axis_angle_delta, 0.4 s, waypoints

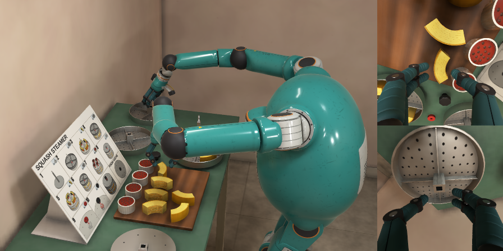R 715 -289 76, 44 -7 -89, 18 98 1, 46, tips 0 -32 145, 12 31 147, -12 31 147. L 465 147 72, 1 0 -100, 90 44 0, 43, tips 0 30 146, 12 -29 147, -12 -30 147. Base. Camera -160 1551 1097, 31 -82 -49, -93 -36 2

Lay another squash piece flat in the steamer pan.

right position: 0.0 0.0 0.0; gripper: 4.6; thumb: 0.0 0.0 0.0; index: 0.0 0.0 0.0; middle: 0.0 0.0 0.0
left position: -0.1 0.0 -1.9; rotation: 0.66 0.17 0.74 0.3; gripper: 2.6; thumb: 0.0 -1.0 0.0; index: 0.0 1.0 0.0; middle: 0.0 0.8 0.0
base: 0.0 0.0 0.0
